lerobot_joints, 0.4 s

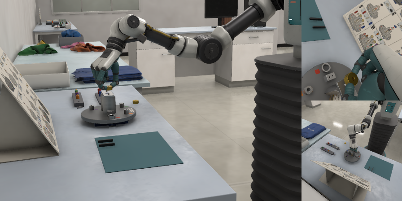R joints 53 7 65 25 -83 -31, 672 -236 114, 0 0 -100, 86 51 0, 9, tips 18 30 106, 18 64 108, 6 45 63, -10 43 56, -22 42 51. Torso joints 327. Base. Camera 1051 1013 407, -38 -89 -25, -92 40 -2
{"j1.pos": 53.0, "j2.pos": 7.0, "j3.pos": 64.5, "j4.pos": 24.6, "j5.pos": -83.2, "j6.pos": -30.8, "grip.pos": 9, "thumb_x.pos": 17.9, "thumb_y.pos": 30.1, "thumb_z.pos": 106.1, "index_x.pos": 17.6, "index_y.pos": 63.6, "index_z.pos": 107.8, "middle_x.pos": 6.1, "middle_y.pos": 44.5, "middle_z.pos": 62.9, "ring_x.pos": -10.2, "ring_y.pos": 43.3, "ring_z.pos": 55.7, "little_x.pos": -21.8, "little_y.pos": 41.7, "little_z.pos": 51.1, "t1.pos": 327.3, "forward.pos": 0.0, "left.pos": 0.0, "turn_left.pos": 0.0}

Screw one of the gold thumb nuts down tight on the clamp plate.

{"j1.pos": 52.8, "j2.pos": 7.5, "j3.pos": 63.5, "j4.pos": 24.9, "j5.pos": -82.0, "j6.pos": -31.5, "grip.pos": 0, "thumb_x.pos": 18.6, "thumb_y.pos": 37.3, "thumb_z.pos": 103.0, "index_x.pos": 19.1, "index_y.pos": 55.9, "index_z.pos": 104.2, "middle_x.pos": 6.2, "middle_y.pos": 44.6, "middle_z.pos": 62.8, "ring_x.pos": -10.5, "ring_y.pos": 42.8, "ring_z.pos": 55.7, "little_x.pos": -21.4, "little_y.pos": 41.8, "little_z.pos": 51.3, "t1.pos": 327.3, "forward.pos": 0.0, "left.pos": 0.0, "turn_left.pos": 0.0}
